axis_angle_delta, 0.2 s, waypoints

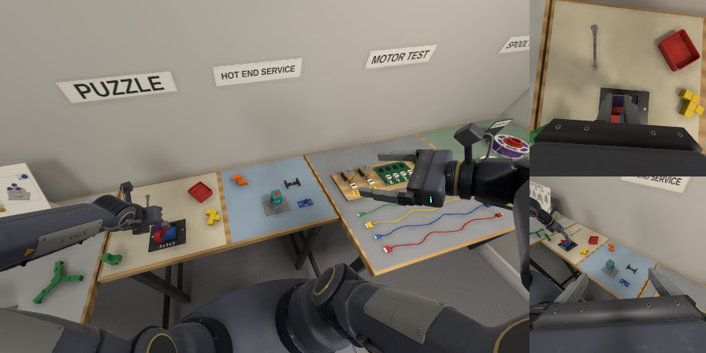R 258 -341 345, 71 47 -52, 61 -79 12, 110. L 450 258 74, 41 0 -91, 0 -100 0, 18. Base. Camera 46 -21 671, 63 -18 -76, -27 -96 0

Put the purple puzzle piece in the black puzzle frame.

left position: 0.0 0.0 -0.6; gripper: 0.9
base: 0.0 0.0 0.0
